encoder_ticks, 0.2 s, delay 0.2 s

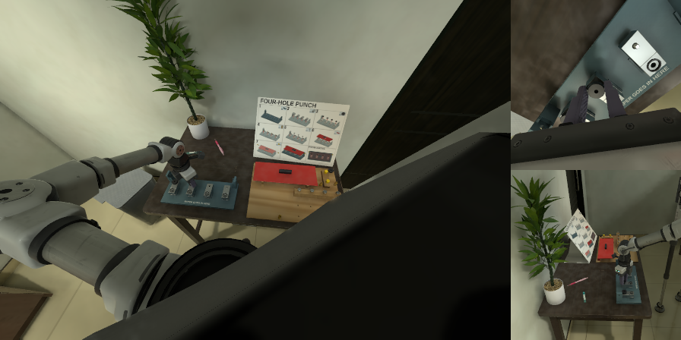R joints -48 100 117 101 85 61 -159, 738 23 57, 1 0 -100, -95 -32 -1, 27. Torso joints 669. Camera 235 -35 702, 53 -28 -80, -47 -88 0
1504,3191,3380,3202,3011,2745,242,27,669

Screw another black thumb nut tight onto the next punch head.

1505,3188,3378,3200,3011,2748,299,17,669
